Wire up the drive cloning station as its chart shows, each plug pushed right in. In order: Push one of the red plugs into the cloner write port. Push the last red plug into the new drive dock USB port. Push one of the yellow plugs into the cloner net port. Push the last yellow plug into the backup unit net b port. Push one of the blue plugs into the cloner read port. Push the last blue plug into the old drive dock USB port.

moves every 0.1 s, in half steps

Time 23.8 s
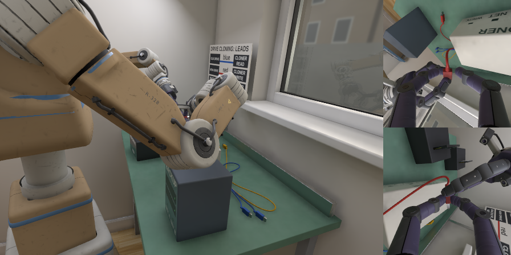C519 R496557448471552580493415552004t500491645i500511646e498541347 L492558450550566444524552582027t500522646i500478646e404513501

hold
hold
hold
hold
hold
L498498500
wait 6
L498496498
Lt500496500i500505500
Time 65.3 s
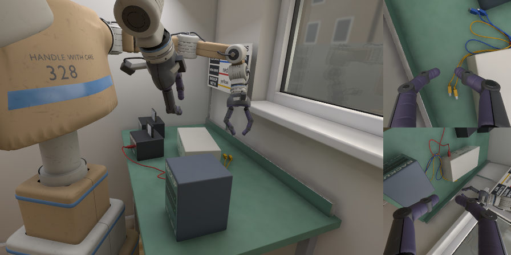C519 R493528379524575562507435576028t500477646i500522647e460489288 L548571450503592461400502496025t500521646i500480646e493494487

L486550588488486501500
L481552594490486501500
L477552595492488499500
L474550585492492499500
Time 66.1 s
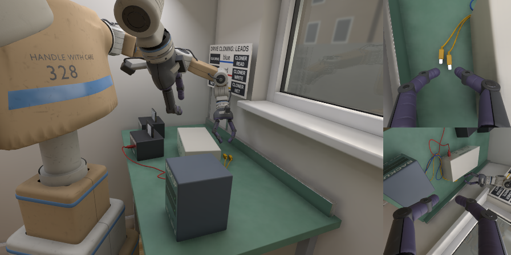C519 R493528379524575562507435576028t500477646i500522647e460489288 L541593481509587451401500483025t500521646i500480646e486508499

L491526495500500500500e502520484
L497518488e504516480
L497514486e506514479
L497506490e504510484
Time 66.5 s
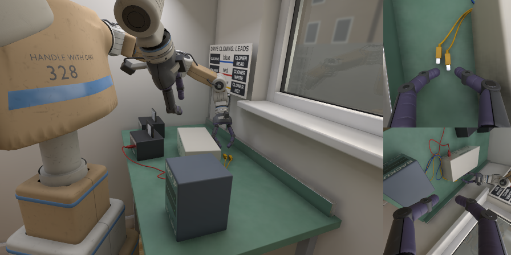C519 R493528379524575562507435576028t500477646i500522647e460489288 L541599480508587451401500483025t500521646i500480646e486511496

hold
hold
hold
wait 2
R498498496 L497494494
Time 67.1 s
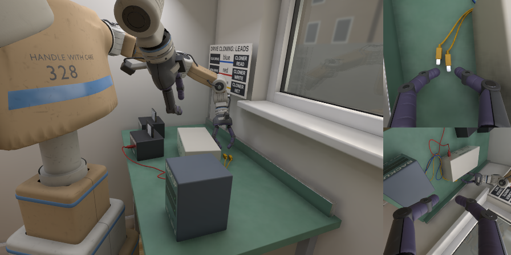C519 R493528379524575562507435576028t500477646i500522647e460489288 L541599479508587451401500483025t500521646i500480646e486511496

R497498494
hold
hold
hold
L487512495500496500500t500499500i500502500
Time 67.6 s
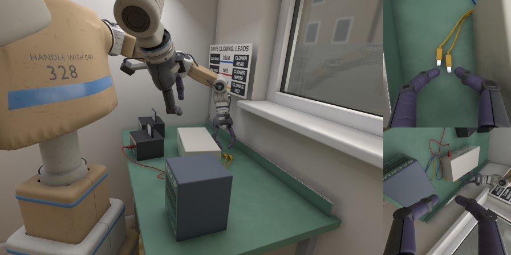C519 R493528379524575562507435576028t500477646i500522647e460489287 L542599479509587451401500483025t500521646i500480646e487511495

L483528492500494500500t500493498i500510497
L487532491500494500500t500498499i500504499
L493524493t500492497i500511496
L495512490t500500501i500500501
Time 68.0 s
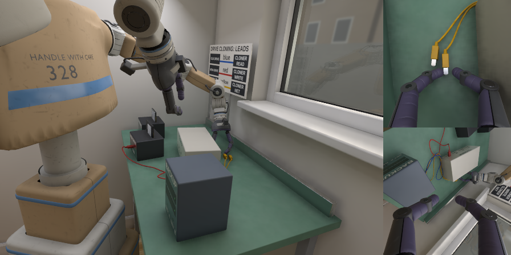C519 R493528379524575562507435576028t500477646i500522647e460489287 L540606478510587451402500480011t500515644i500488644e485516495

L497504486t500502502i500495502
L498498482500500498500
L500496480t500503501
L497496486
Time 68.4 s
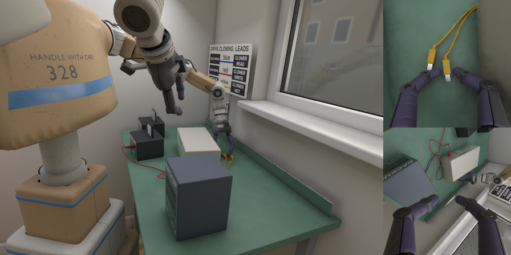C519 R493528379524575562507435576028t500477646i500522647e460489287 L541607474510586451402500480020t500519646i500482646e485516494

hold
hold
Lt500496500i500504500
hold
Lt500496500i500504500
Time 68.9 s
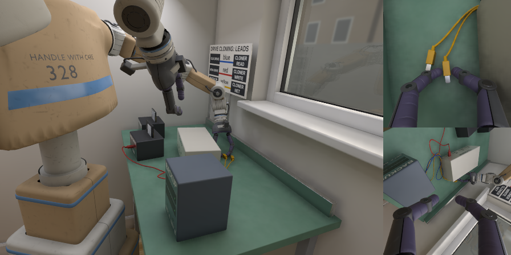C519 R493528379524575562507435576028t500477646i500522647e460489287 L541607474510586451402500480015t500516646i500484646e485516494

Lt500496500i500504500
Lt500496500i500504500
Lt500496500i500504500
Lt500497499i500505498
Lt500490495i500516492
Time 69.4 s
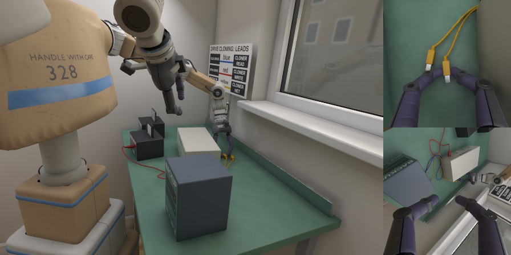C519 R493528379524575562507435576028t500477646i500522647e460489287 L541607474510586451402500480010t500513646i500487647e485516494

L496494498t500483491i500526486
R496496500 L494480501t500489494i500517492
R494494501502500500500 L496462502t500492497i500512495
R494494501504500498500 L500446496500506496500
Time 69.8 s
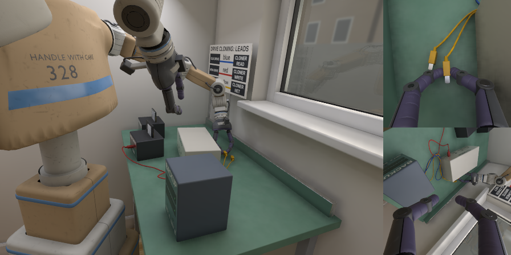C519 R493527379524575562507435575028t500477646i500522647e460489287 L541602475511587451402501480007t500512645i500488646e485514497

R494494501504500498500 L506438483497514492500
R492492501 L509430463493524485500
R492492499502500498500 L508426441488534481500
R488492497 L496424420484544477500t500490496i500514494
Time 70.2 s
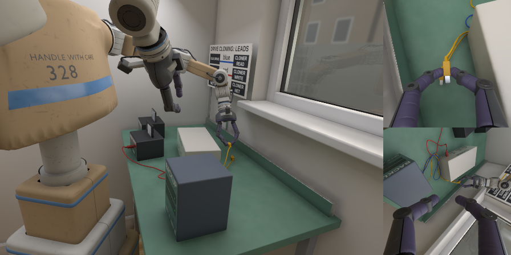C519 R491526380525573564506433574028t500477646i500522647e460490287 L544588465510582444401512500008t500512646i500488646e484508501

R487492495500500498500 L485426403480552476500t500492496i500512495
R485490495498498498500 L468436397478556478500t500491496i500514494
R485490493 L457444392478558478500t500488495i500517493
R485492491496500500500 L448448393478558478500t500486494i500520491
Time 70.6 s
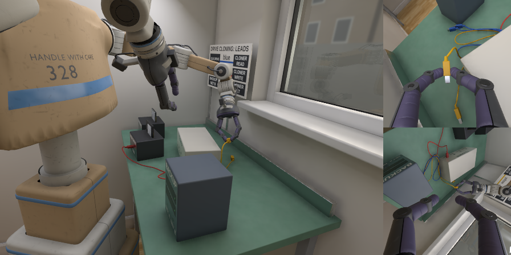C519 R489525379525574563505434575028t500477646i500522647e459488286 L537575443497572430412532536007t500512645i500488646e486504500

R485492489494500501500e498478496 L442450393478558478500t500484493i500523489
R483492490e491474495 L438452395478558480500t500483491i500526486
R483492488494500501500e493474491 L434452400480556478500t500481490i500528484
R483494486492500503500e496476496 L430452400478554476500t500484492i500525487
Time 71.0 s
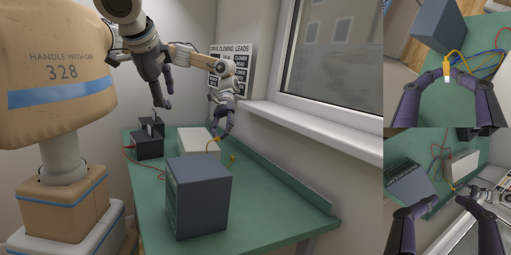C519 R486524376525576560505438578028t500477646i500522647e458483285 L524565421478563426440551561006t500511645i500488646e489502496

R483494486492500503500e494474499 L428448402478556476500t500486493i500522489
R483496486490500503500e494470499 L429448406475554474500t500485493i500524488
R483500486490502503500e496470502 L427450411475552474500t500486493i500522489e518480460
R485504489488502501500e499474506 L430450416475548474500t500489495i500518492
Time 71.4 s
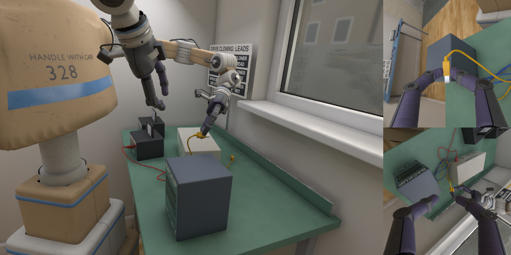C519 R483524374524580555507442581028t500477646i500522647e456477284 L510556404462557427474569568006t500511645i500488646e492499489

R487508491488500501500e501478510 L435454426476544476500t500486494i500521490
R492512497490500501500e503482512 L442458435478538478500t500488494i500519491
R496516500490500499500e507488513 L448462445480532480500t500492497i500512495
R498518504e507494515 L456470456482526482500
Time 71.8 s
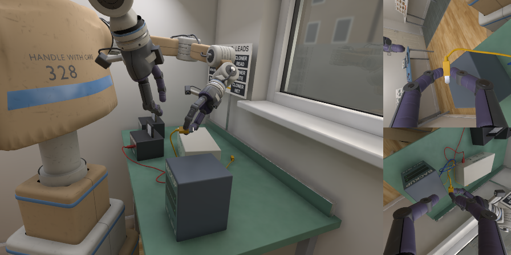C519 R482528372524585548507450586028t500477646i500522647e457473287 L497546388450553432508582557007t500512645i500488646e495496481

R499518506496500498500e509504511 L465474467485522485500
R501516508 L473478474489516489500
R501516508 L478482478491512491500
R503514508 L480486484493510495500
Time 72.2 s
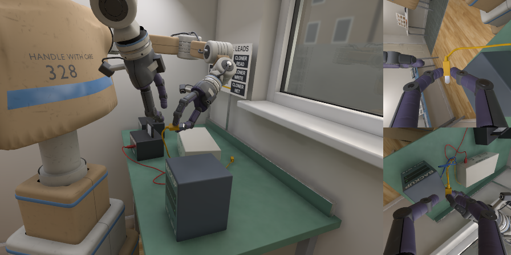C519 R483532374524585547507451587028t500477646i500522647e459474289 L492543383446552434521585549007t500512646i500488646e496494477

R501512508 L485488487493508495500
R501506506 L489494493
L494496499
hold
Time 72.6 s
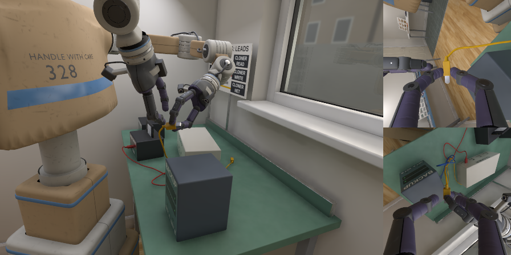C519 R483533375524585547507451587028t500477646i500522647e460475290 L490542381445551434524585546007t500512646i500488646e496494476

hold
hold
hold
L498498502
R496498502 L498500504
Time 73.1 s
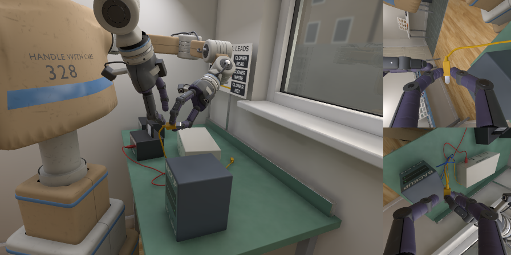C519 R483533375524585547507450587028t500477646i500522647e460475290 L490542382445551434524585547007t500512646i500488646e496494476

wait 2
R498496500 L498498500
hold
B500500502
B501501509
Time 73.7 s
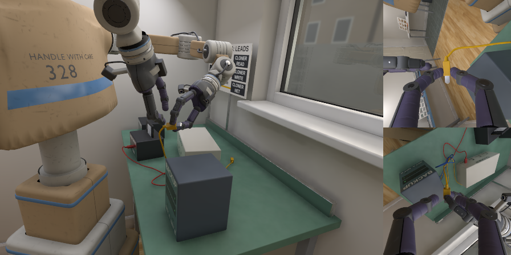C519 R483533375524585547507450587028t500477646i500522647e460475290 L490542382446551434524585547007t500512646i500488646e495494476

B501502520
B501504531
B501505543
B501506552
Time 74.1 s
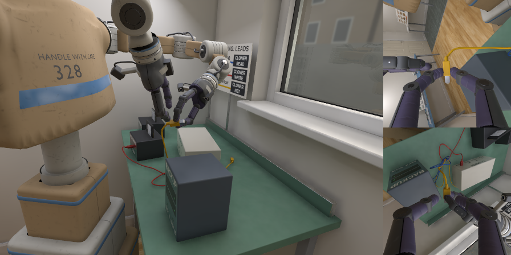C519 R486533384520585549499450587028t500477646i500522647e470475297 L492542391452551429520585549007t500512646i500488646e489494486

B502507560
B502508568
B502508573
B502509577
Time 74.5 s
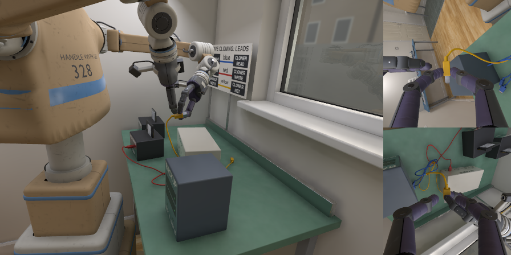C519 R488533403510585552482450585028t500477646i500522647e489475315 L493542411466551421510585551007t500512646i500488646e471494503

B502509579
B502509579
B502509577
B502509575
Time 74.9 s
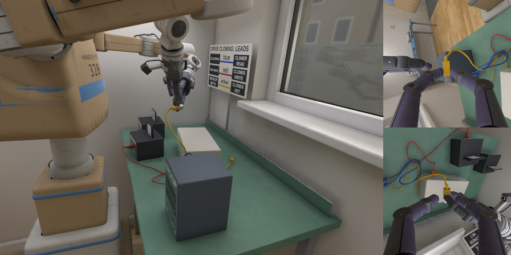C519 R485533426498585552463451579028t500477646i500522647e507475340 L488542435486551415498585552007t500512646i500488646e446494519

B502508572
B501507564
B501506556
B501505546
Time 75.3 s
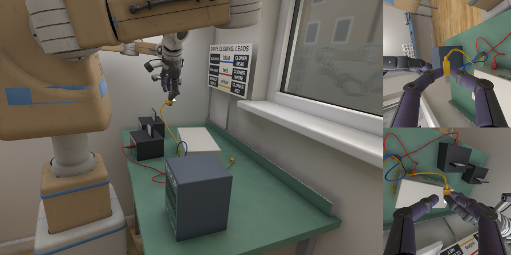C519 R479533444488585551449451570028t500477646i500522647e517475364 L480542453502551414488585551007t500512646i500488646e422494528

B501504537
B501503526
B501502514
hold
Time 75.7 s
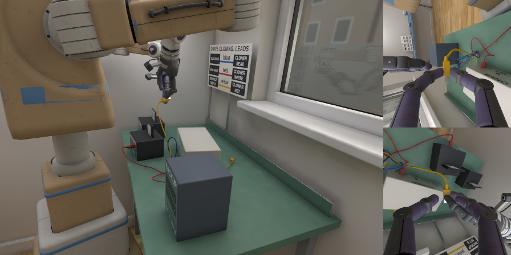C519 R476533451484585550443451566028t500477646i500522647e520475375 L476542460509551415483585549007t500512646i500488646e412494530

hold
hold
B500500500
hold
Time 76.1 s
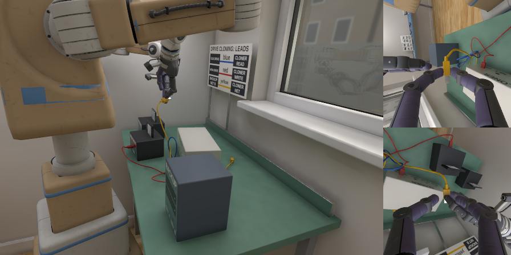C519 R476533451483585550443450565028t500477646i500522647e520475375 L476542460509551415483585550007t500512646i500488646e412494530

hold
hold
hold
hold
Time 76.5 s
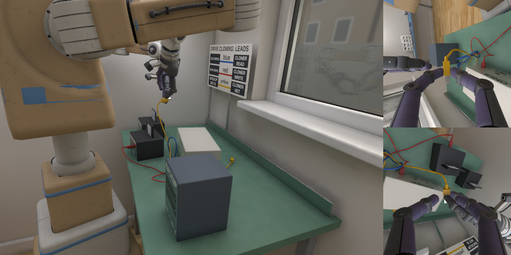C519 R476533451483585550443450566028t500477646i500522647e520475375 L476542461509551415483585550007t500512646i500488646e412494530

hold
hold
R497514506502492498500
R495528515502486496500
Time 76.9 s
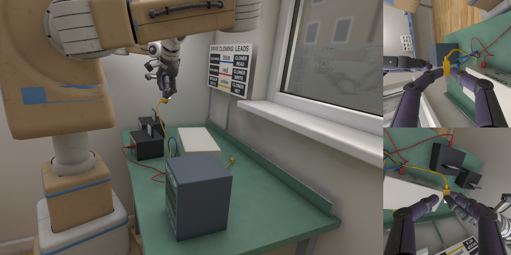C519 R476534451483585550442450565028t500477646i500522647e520476375 L476542461509551415483585550007t500512646i500488646e412494530

R494532517502490496500
R491526515
R493520511
R495516507
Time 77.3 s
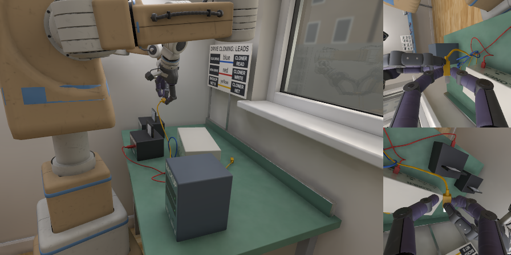C519 R475541455482585549438451561028t500477646i500522647e520481379 L476542461509551415483585550007t500512646i500488646e412494530

R496508504
hold
R498498498
hold
Rt500504500i500495500
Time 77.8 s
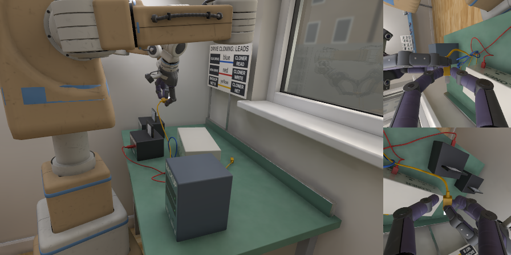C519 R474542456482585550438451561028t500477646i500522647e520482380 L476542461509551415483585550007t500512646i500488646e412494530

hold
Rt500504500i500495500
Rt500504500i500495500
Rt500504500i500495500
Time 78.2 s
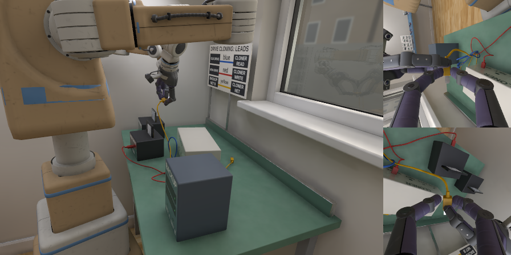C519 R474542456482585550438451561017t500483646i500516647e520482380 L476542461509551415483585550007t500512646i500488646e412494530

Rt500504500i500495500
Rt500504500i500495500
Rt500503499i500493498
Rt500513494i500479490
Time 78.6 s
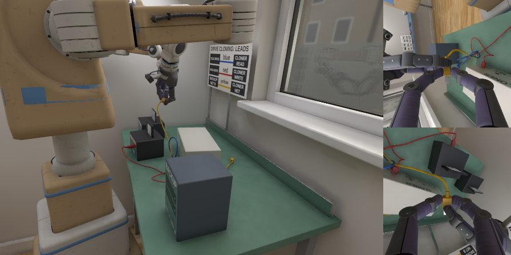C519 R474542456482585550438451561012t500485646i500514647e520482380 L476542461509551415483585550008t500512646i500488646e412494530

Rt500522488i500467480
Rt500525487i500464477
Ri500464477
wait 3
Li500510496
Lt500496498i500505498
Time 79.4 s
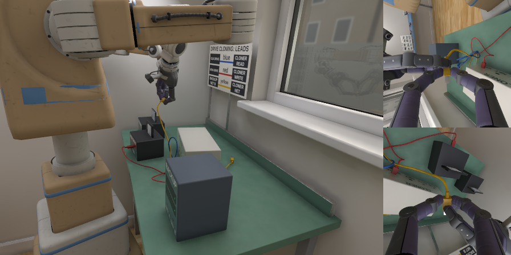C519 R474542456482585550438451561009t500487645i500513646e520482380 L476542461509551415483585549008t500512646i500488646e412494530

R498496498 Lt500501500i500499500
Lt500503500i500498500
Lt500505500i500496500
Lt500508500i500493500
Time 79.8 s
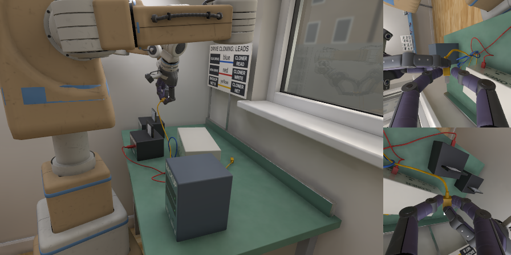C519 R474542456482585549438451561009t500487645i500513646e520482380 L476542461509551415483585550015t500516646i500485646e412494530

Lt500506500i500493500
Li500496500
hold
L497492508
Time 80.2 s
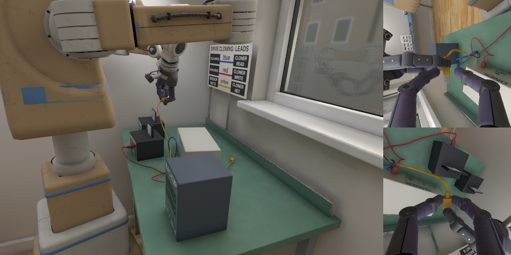C519 R474542456482585550438451561009t500487645i500513646e520482380 L476542461509551415483585550025t500521646i500480646e412494530

L496482522
R498498498 L495474537
R498500498498500500500 L494472545500500498500
R500512500496502502500 L500480544503502492500
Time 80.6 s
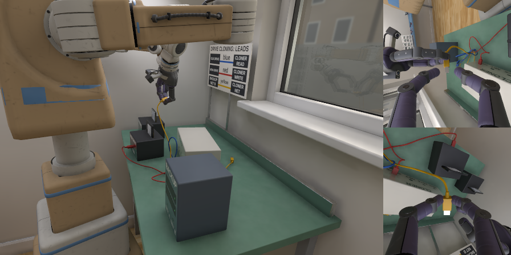C519 R474543456482585549438452562009t500487645i500513646e520482380 L475537469510551415484585550025t500521646i500480646e410490532

R502528502492506505500 L514494537508502481500
R506548501487510509500 L528514523513504469500
R508564501481516514500 L542532516518508458500
R508578501477520514500 L553548507523510450500
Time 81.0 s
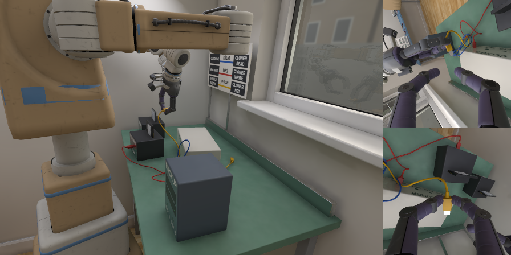C519 R476555457479589540448455572009t500487645i500513646e519488383 L483542475520556420508581559025t500521646i500480646e410489532

R508588499475524514500 L562560502527510443500
R508592497473526513500 L564566498531510443500
R508594497473526509500e478540540 L566568496535510442500
R508592497472526503500 L566568494537508444500
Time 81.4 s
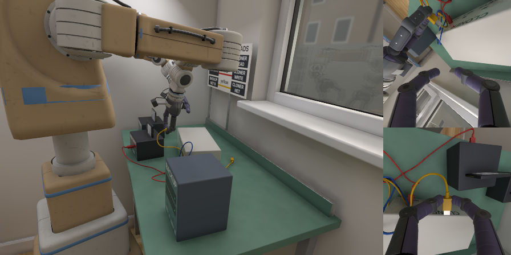C519 R478575456477594526466468588009t500487645i500513646e516498390 L498557475538562431542555572025t500521646i500480646e414494528

R508584497472526497500 L560568492535506450500
R504572498473524491500 L551560491534504457500
R502560500477518486500 L546550494531500463500
R500550500480514484500 L538542494527500469500
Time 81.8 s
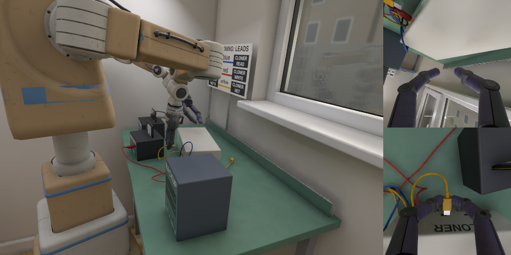C519 R479591456486599510479487597009t500487645i500513646e508504401 L509570475554563444557523579025t500521646i500480646e419501524

R500536502484510481500 L529534493522500476500
R498526502488506483500 L524526496518498480500
R498518502493504485500 L518518496515498485500
R498514502495502486500 L512514495513498489500e511506487
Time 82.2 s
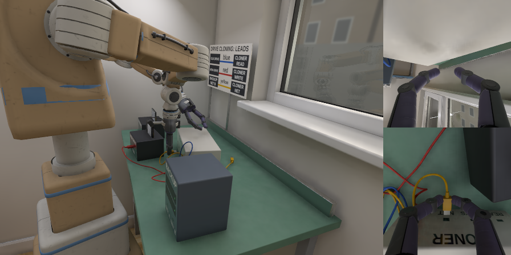C519 R479597457498600502482498598009t500487645i500513646e499506409 L514575475562562451559505581025t500521646i500480646e421506521

R498510500495502488500 L510512495509498493500
R500504498497502492500 L506504495506500495500
hold
R498498498500500498500 L500498498
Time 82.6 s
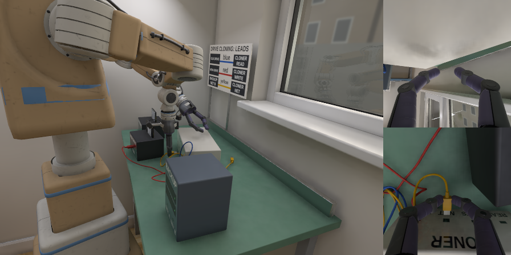C519 R480598457502600500483500599009t500487645i500513646e495507412 L516577474564562454559500581025t500521646i500480646e422506519

hold
hold
R506498497502502500500 L498504498t500498500i500501500
R514498499502504498500 L498514498t500496500i500504500
